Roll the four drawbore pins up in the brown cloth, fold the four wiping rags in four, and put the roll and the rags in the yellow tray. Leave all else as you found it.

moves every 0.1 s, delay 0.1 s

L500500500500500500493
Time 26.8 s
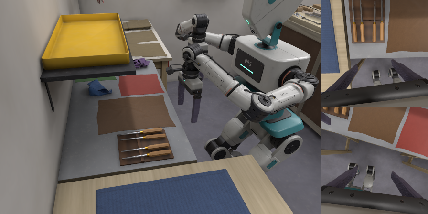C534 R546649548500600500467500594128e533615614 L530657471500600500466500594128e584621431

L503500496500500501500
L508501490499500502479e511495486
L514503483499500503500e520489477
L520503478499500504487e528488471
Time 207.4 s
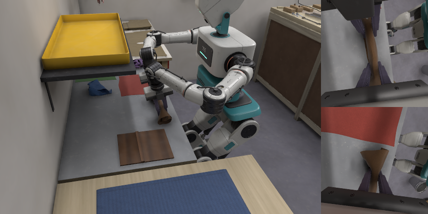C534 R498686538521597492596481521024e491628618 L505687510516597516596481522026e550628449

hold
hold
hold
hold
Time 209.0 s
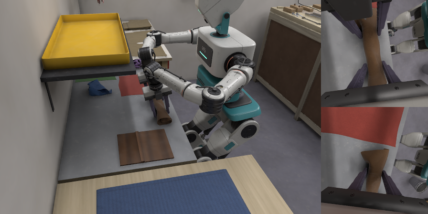C534 R497686538521597492596481521056e491628617 L503687509515598515596482521057e549627450

R494500499500500502500 L493499498500500502500
R495500499500500502509 L495499499499500502509
R497499499499500502500 L497499500499500502500
R498498500499500502506 L498498500500500502506
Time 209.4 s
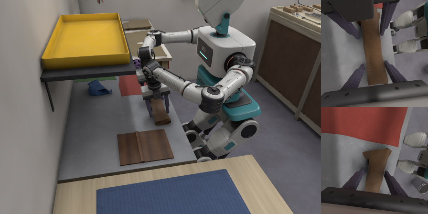C534 R494686537518598491596485521076e491627617 L500686509512598515597485521076e549627450

R500497500 L500497500
R502497500 L502497500
R502495500500500502500 L502495500499500502500
R501492501500500503500 L501492500499500504500
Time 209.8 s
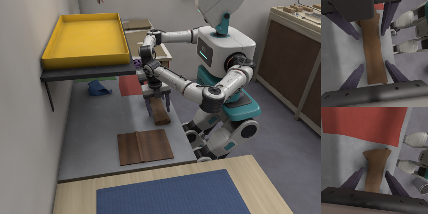C534 R494684537516598491597486521082e491627618 L500684509511598515597486521082e549627450

R501487501499500504500 L501487500499500505500
R500483500499500505503 L500483500499500505503
R500479500499500506500 L500478500499500505500
R500476500499500506500 L500476500499500505500
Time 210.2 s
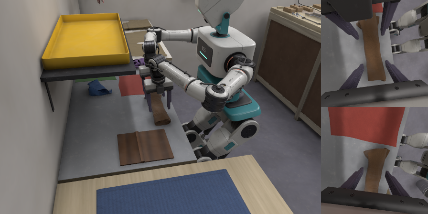C534 R494678537509599490597494522083e491623619 L500678509503599513598494521082e551624448

R500479500499500504500 L500479500499500504500
R501485500499500502500 L500485500499500503500
R500492500 L500493500
hold
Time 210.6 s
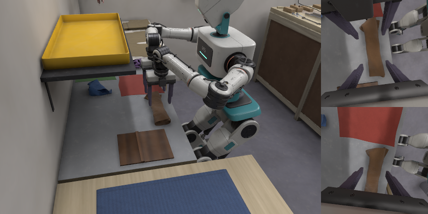C534 R494670537503599488598500521085e491617619 L500670509497599512598500521085e553621448

L500500500
hold
hold
R500500500500500501500
hold
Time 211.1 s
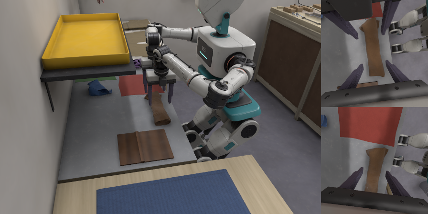C534 R494670537503599488598500521085e491617619 L500670509497599512598500521085e553621448

hold
hold
R496500511501500500495 L497500508499500500496
R491500524502500500489 L493500517499500499489e484494512
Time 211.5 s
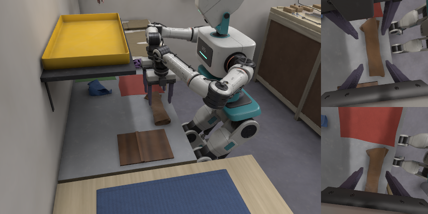C534 R494670538502599488598500521085e491617619 L500670509497599512598500521085e553621448

R487501536502500500500 L489500525498500499500
R484501542502500500482 L488501530497500500483
R483502545503500500500 L487502532497500500500
R484502545504500501494 L486502532497500500493
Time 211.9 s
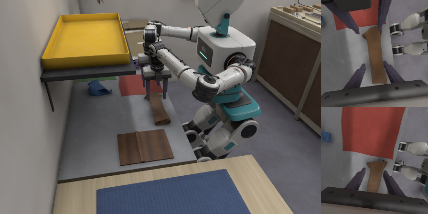C534 R489670551502600491598500521067e490618631 L496670519498600509598500521068e543618455

R484503543504500501500 L486503532497500500500
R484503543504500500493 L487503532497500500494
R485504542503500500500 L487503531498500499500
R485504540503500501495 L486503530498500500494e481495532
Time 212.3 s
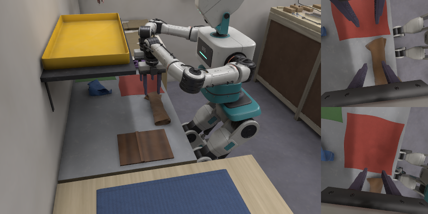C534 R481671573501600496598500521054e492619646 L490671535500600503598500521055e532617469

R485504539503500501500 L486504531498500500500e483495533
R486505539503500500496 L486505532498500500496e485496534
R485508541 L485508534
R484510542501500500496 L484510537500500501497
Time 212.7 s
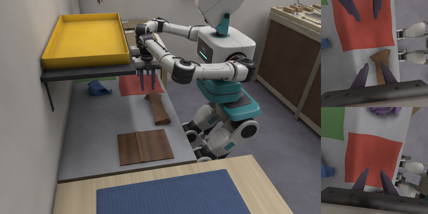C534 R474673590500600499598500522045e496620659 L483673548501600500598499521045e524615484

R484513542 L484514538
R486515540500500500496e516504527 L484516536500500501496
R488516533 L486516530
R490516525 L490516523
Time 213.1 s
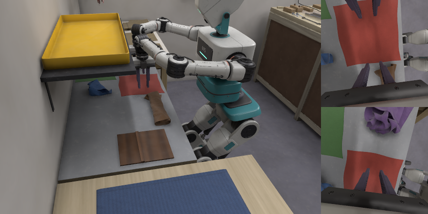C534 R469679606501600499598499522037e502623672 L477679563501600499598499521038e519618501

R494516514 L494516513
R498514506 L497514505
R500513501 L499513501
R500512500 L500512500
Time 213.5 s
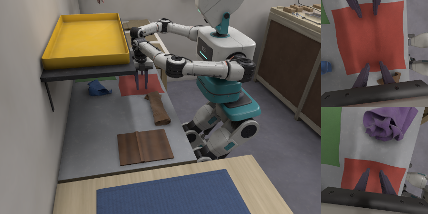C534 R466686614501600499598500522037e505626677 L474686569500600500598500521038e518621508

R500509500 L500510500
R500506500 L500507500
R500503500
R500502500500500500497 L500502500500500500497
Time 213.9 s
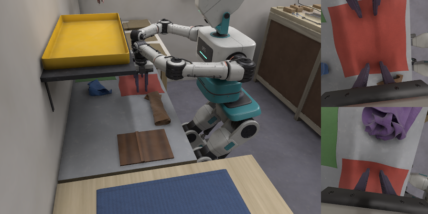C534 R466689614500600500598500522037e506627677 L474689569500600500598500521038e517624508

hold
hold
R500502500500500500508
hold
hold
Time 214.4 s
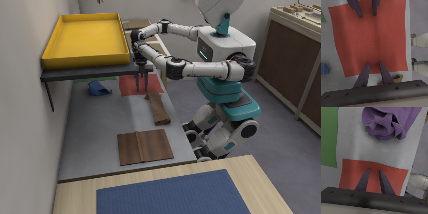C534 R466689614500600500598500522034e506627677 L474689569500600500598500521035e517624508

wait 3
R500502500500500500493 L499502500500500500493
hold
hold
L500502499500500500504
L500502499500500500510
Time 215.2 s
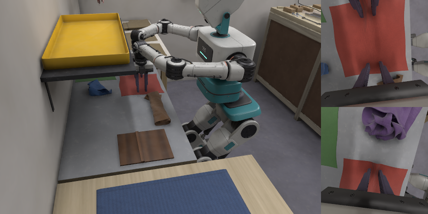C534 R466689614500600500598500522028e506627677 L474689569500600500598500521030e517624508

hold
R500502500500500500494 L500502500500500499494
L500502500500500499490
L500502500500500500490
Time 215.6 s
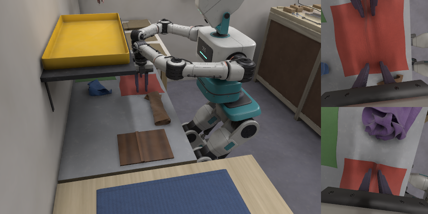C534 R466689614500600500598500522023e506627677 L474689569500600500598500521039e517624508

L500502500500500500490
L500502499500500500492
hold
hold
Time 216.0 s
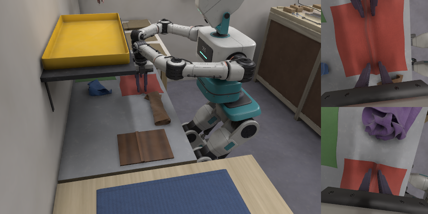C534 R466689614500600500598500522022e506627677 L474689569500600500598500521030e517624508

L500502500500500500490
R500502500500500499494 L500502500500500500494
L500502499500500499503
R500502500500500500500
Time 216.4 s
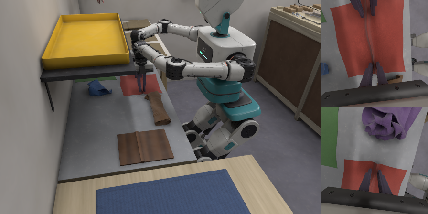C534 R466689614500600500598500522022e506627677 L474689569499600500598501521015e518624508

hold
hold
R500502500500500500493 L499502500500500500493
hold
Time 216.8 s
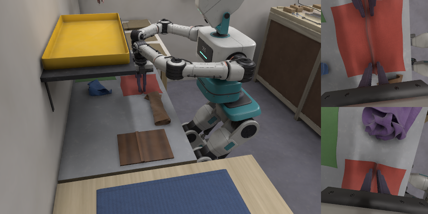C534 R466689614500600500598500522017e506627677 L474689569500600500598500521017e517624508

L500502500500500500493
hold
hold
hold
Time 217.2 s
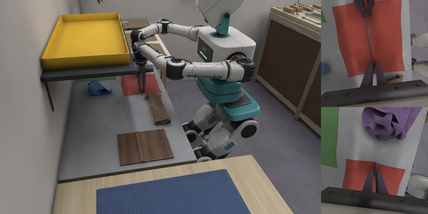C534 R466689614500600500598500522010e506627677 L474689569500600500598500521011e517624508

R500502500500500499497 L499502499500500500496
hold
hold
L500502500500500500504
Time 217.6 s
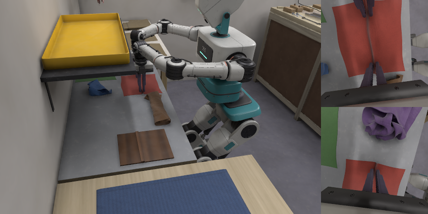C534 R466689614500600500598500522008e505627677 L474689569500600500598500521009e517624508

R500502500500500500504 L500502500500500500504
hold
hold
R500502500500500500495 L500502499500500499495
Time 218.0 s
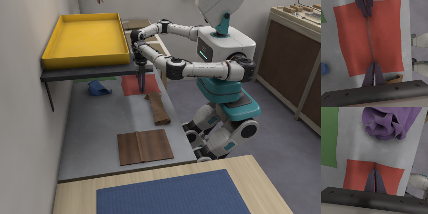C534 R466689614500600500598500522004e505627677 L474689569500600500598500521006e518624508

hold
hold
L500502500
hold
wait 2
